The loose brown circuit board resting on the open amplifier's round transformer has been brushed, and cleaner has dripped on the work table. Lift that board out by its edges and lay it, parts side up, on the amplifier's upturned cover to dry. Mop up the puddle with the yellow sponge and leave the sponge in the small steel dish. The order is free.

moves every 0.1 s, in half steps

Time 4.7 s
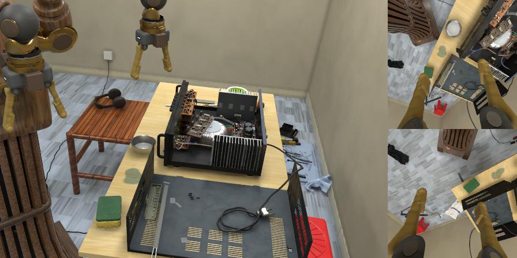C531 R419610426500600500578500562100e347527441 L476609503499600501578501562100e407518504

R495500503 L496500502500500500484
L496506495500502500500
L490518483500506500500
L482538462501510497500
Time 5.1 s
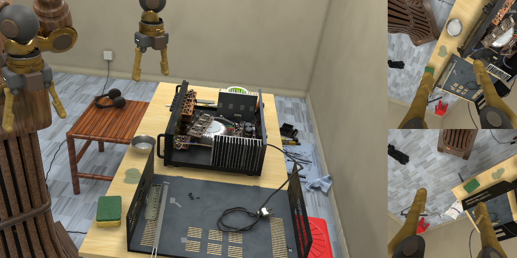C531 R419610426500600500578500562100e346527441 L475611501499600501580500561084e407518503

L474558441500516496500
L467574425500520496500
L461582414500522496500e529534449
L460588411500524496500e534538451
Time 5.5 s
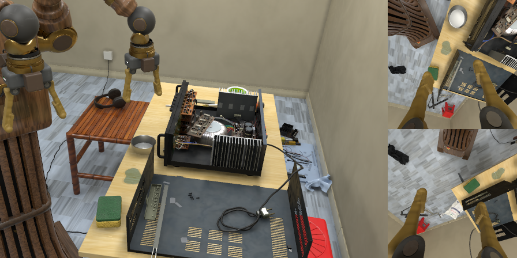C531 R419610426500600500578500562100e346527441 L471621490501600502585498553084e406521498

L461588408500524496500e543538455
L459590409500524496500e551542454
L460588406498524496500e552550446
L460588406498524496500e551558440
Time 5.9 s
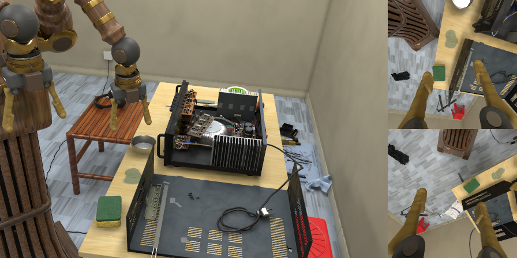C531 R419610426500600500578500562100e346527441 L464637474504600503592496540084e411525493

L460590406498524496500e545568432
L460590406498524496500e537578425
L460590406498524496500e532584423
L461588408500524496500e529588426
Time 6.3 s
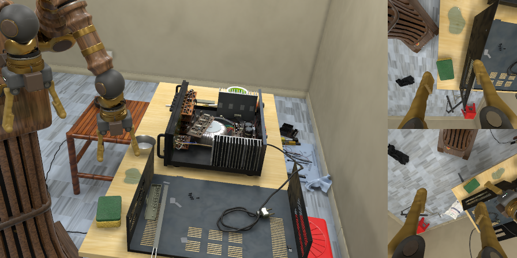C531 R419610426500600500578500562100e346527441 L457654456506600502597494525084e415534483

L462584412500522496500e527590432
L467572427498520496500e525584441
L475554443498514496500e523570456
L484532466499510498500
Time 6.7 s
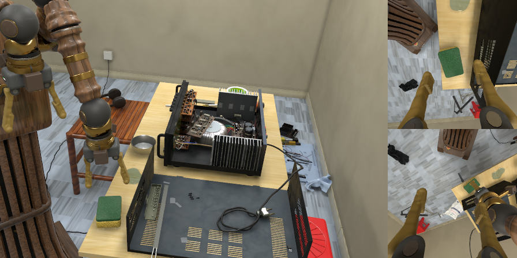C531 R419610426500600500578500562100e346527441 L453665445508600502598492515084e417544475

hold
L496504495
hold
hold
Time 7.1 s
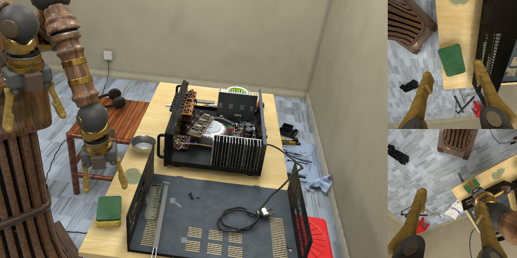C531 R419610426500600500578500562100e346527441 L452667442509600502599491513084e417546474

hold
hold
hold
L498496505
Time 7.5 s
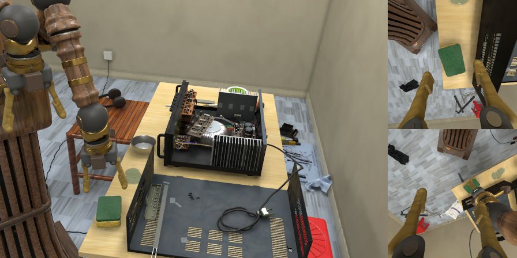C531 R419610426500600500578500562100e346527441 L452667442509600502599491513084e417546474

hold
L496496506
hold
L497498504
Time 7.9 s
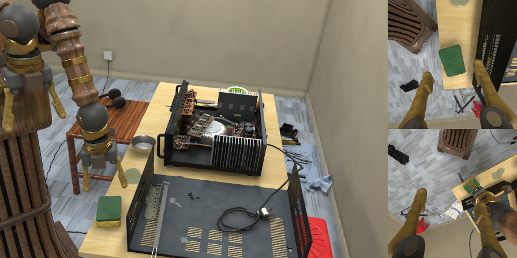C531 R419610426500600500578500562100e346527441 L451667443509600502599491513084e417546474

hold
hold
L499512503
L501528502
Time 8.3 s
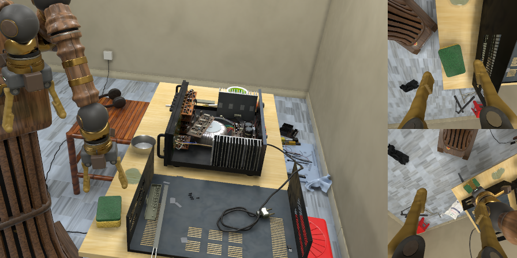C531 R419610426500600500578500562100e346527441 L452668443509600502599491513084e418546474

L501554502
R499498503 L503572501
L503580501497500499500
L504578503
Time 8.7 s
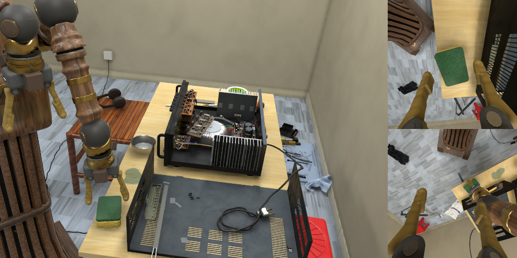C531 R419610426500600500578500562100e347527441 L452680442508600502599491513084e421555470

L502564504
L500546504
L499526503
hold
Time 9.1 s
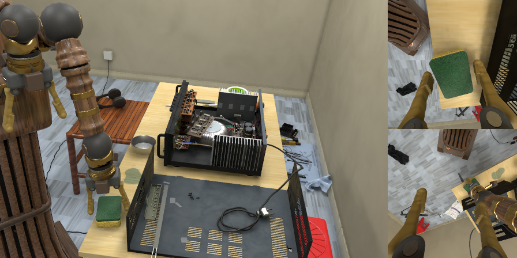C531 R420610426500600500578500562100e347527441 L453688443509600501599491513084e424562468

hold
hold
hold
hold
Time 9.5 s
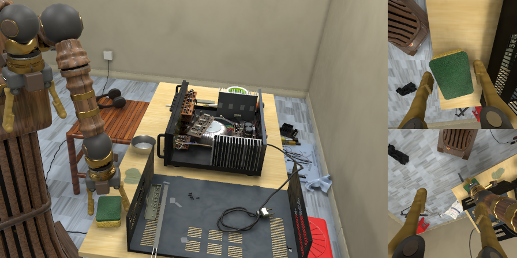C531 R420610426500600500578500562100e347527441 L453688443509600501599491513084e424563468

L496498502500500500466
hold
hold
L499498503
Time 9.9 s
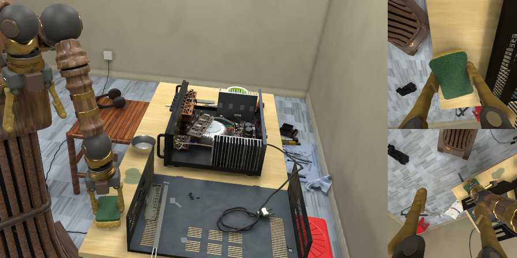C531 R419610426500600500578500562100e347527441 L453688442509600501599491513052e424563467

hold
hold
L497490504
L498476505
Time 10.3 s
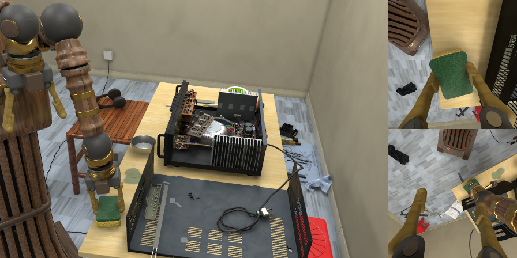C531 R420610426500600500578500562100e347527441 L453687443509600501599491513051e424562468

L503468525
L511470557
L521480587
L527490609
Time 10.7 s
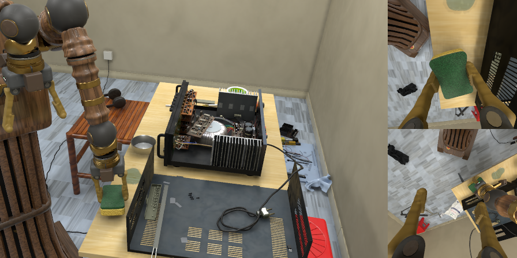C531 R419610426500600500578500562100e347527441 L455683450509600501599491513051e427557471

L530496619
L529498621
L530498623
L530500623
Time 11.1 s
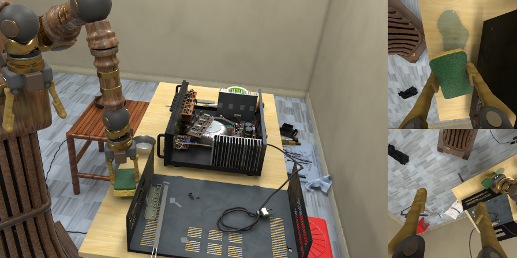C531 R420610426500600500578500562100e347527441 L461682472509600501599491513051e438553481

L528506615
L523514600
L516524572
L509532542
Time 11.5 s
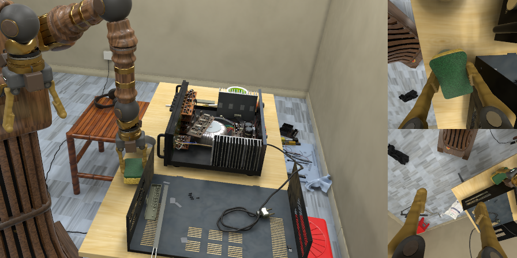C531 R420610426500600500578500562100e347527441 L465685487509600501599491513051e449554490

L502532519
hold
hold
hold
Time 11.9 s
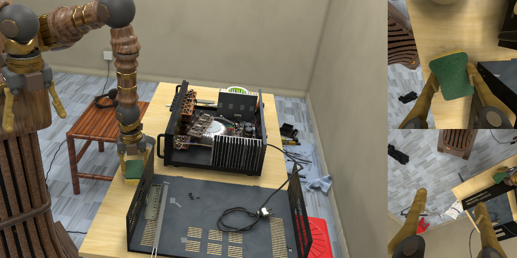C531 R419609426500600500578500562100e347527441 L465688488509600501599491513051e452557490

hold
hold
L498496501
L496484502
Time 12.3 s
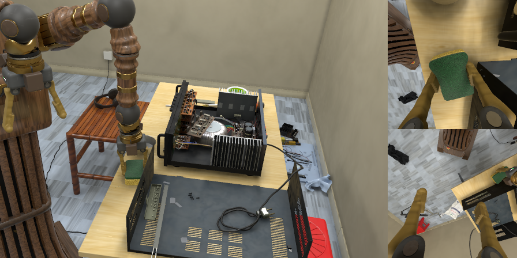C531 R419610426500600500578500562100e347527441 L465688488509600501599491513051e452557490

L487480500
L471486499
L466500498
L475514499
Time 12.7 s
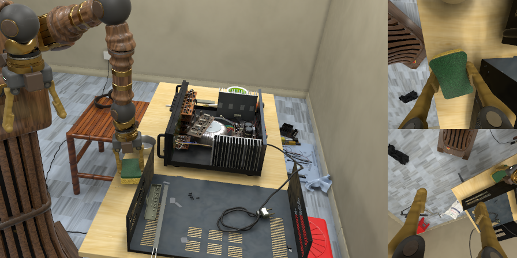C531 R419610426500600500578500562100e347527441 L461687488509600501599491513051e449555489

L485518501
hold
hold
hold
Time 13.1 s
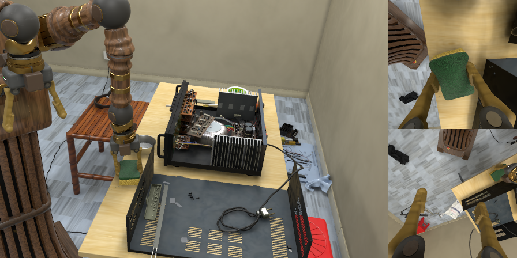C531 R419610426500600500578500562100e347527441 L460688488509600501599491513051e449557487

L499494503
L499478503
L499454507
L501426515
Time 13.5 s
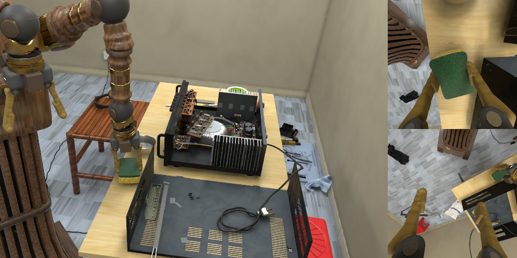C531 R420610426500600500578500562100e347527441 L460684488509600501599491513051e448554488

L505418538503502501500
L511426570507502501500
L514446595509504500500
L517462605509502500500
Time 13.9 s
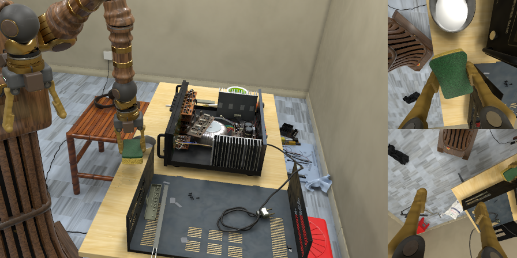C531 R419610426500600500578500562100e347527441 L462673497509600503599491512051e446543497

L514474595507502501500
L511482574506502499500
L506488550
L504492527
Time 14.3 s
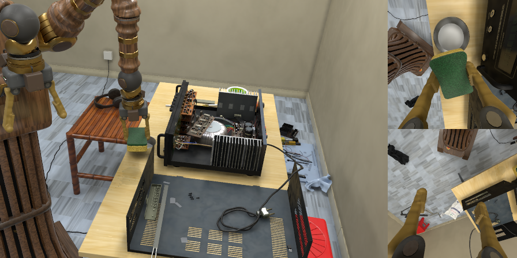C531 R420610426500600500578500562100e347527441 L464669510509599507599491510051e449539505

L502496513
hold
hold
hold
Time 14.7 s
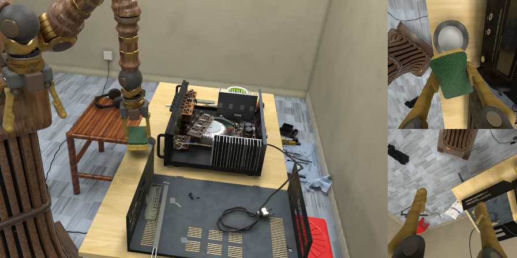C531 R420610426500600500578500562100e347527441 L464669511509599507599491510051e449539506

hold
hold
L498498510506502499500
L500498518512504501500
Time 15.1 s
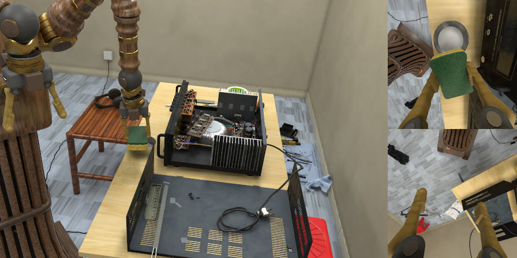C531 R420610426500600500578500562100e347527441 L464669512509599509599490509051e448539505

L502498528522508500500
L505498538529510500500
L506498546536512501500
L506496550539514499500
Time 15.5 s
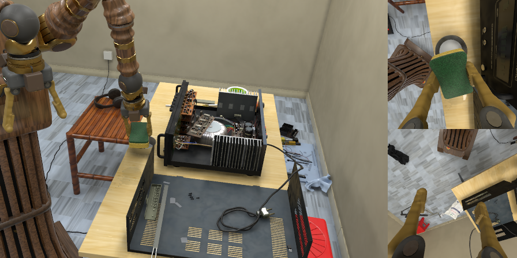C531 R420610426500600500578500562100e347527441 L465669517509596525599490502051e444542496

L507496552542514500500
L507496552542514500500
L507496552542514500500
L507496552540514501500
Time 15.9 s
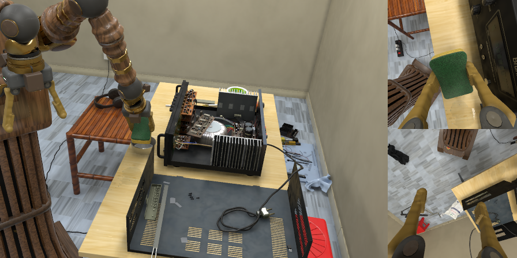C531 R420610426500600500578500562100e347527441 L467669526512588546599491491051e437550482

L506506546538514500500
L505520539531512501500
L502540528520508500500
L501554515511504499500
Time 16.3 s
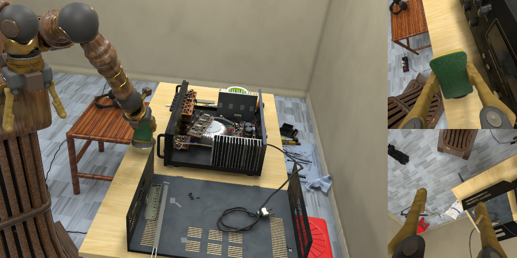C531 R419610426500600500578500562100e347527441 L468673531515579559598493484051e433562472

L499552507
L497542504
L497524504
L497510504498500501527
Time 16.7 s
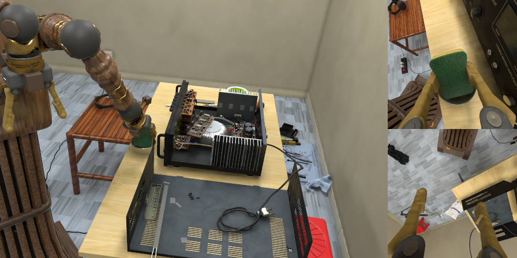C531 R420610426500600500578500562100e347527441 L468679532516578560598493483052e434571469

L499502503
hold
hold
hold
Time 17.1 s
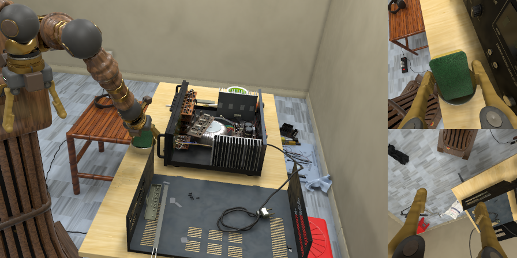C531 R420610426500600500578500562100e347527441 L468679532515579560598494483078e434571470

hold
L496484497
L496464491499500498491
L492432484499502498500e466440503
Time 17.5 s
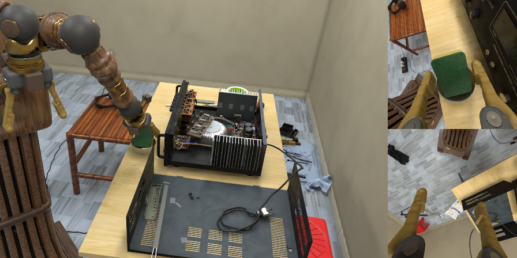C531 R420610426500600500578500562100e347527441 L468676531515579560598493483073e433569470

L491406480500502500500e454416511
L492386484499506503500
L496376491497508504500
L504372498496512506500
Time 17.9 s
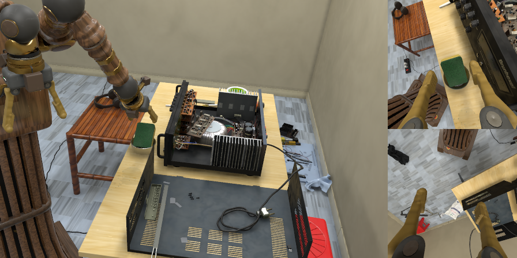C531 R420610426500600500578500562100e347527441 L467657527517580558598494480069e425551474

L517374503494512507500
L547398502494514507500
L580430502494514507500
L611474500496514506500
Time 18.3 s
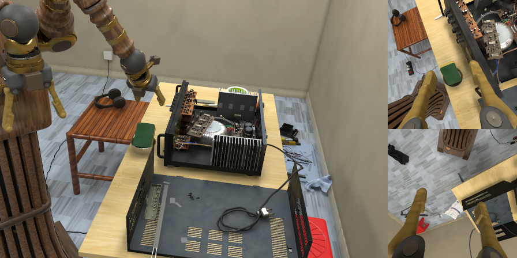C531 R419609426500600500578500562100e347527441 L475641527518582554596497472069e421534486

L623506499497512504500
L626528500497510504500
L624536501496508502500
L620540501496508502500
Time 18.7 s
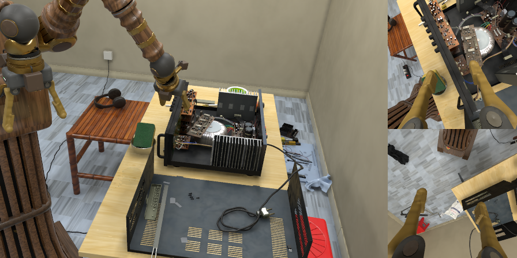C531 R419610426500600500578500562100e346527441 L497645526518584551594500467069e436537493

L612538502496508502500
L589530502
L564522500498506501500
L536512501
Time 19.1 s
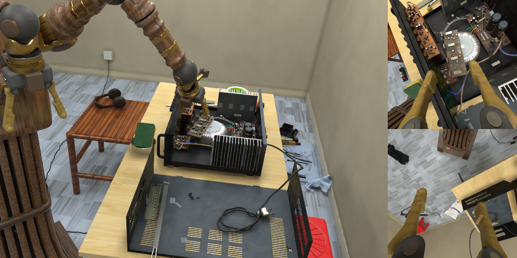C531 R420610426500600500578500562100e346527441 L512651526519585550593501464069e449545498

hold
hold
hold
hold
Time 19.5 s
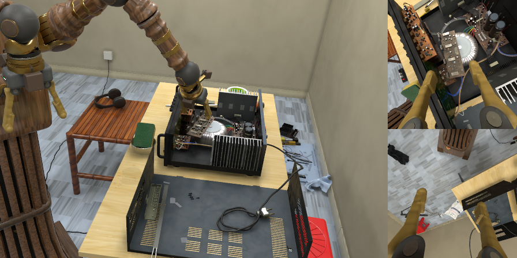C531 R419610426500600500578500562100e347527441 L513651526519585549593501463069e450546498

L501514511
L505532520
L507562530
L509582533499500498500
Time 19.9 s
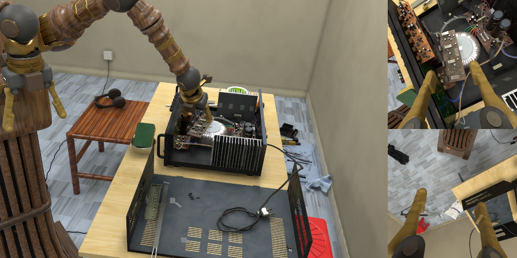C531 R419610426500600500578500562100e347527441 L514657529519585549593501463069e453550499

L506584526
L501572515
L498554505
L497538504
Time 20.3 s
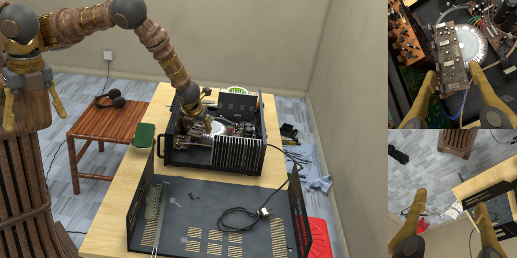C531 R420610426500600500578500562100e347527441 L515669531519585549593500463069e458560497

L497522504
hold
L498502501
hold
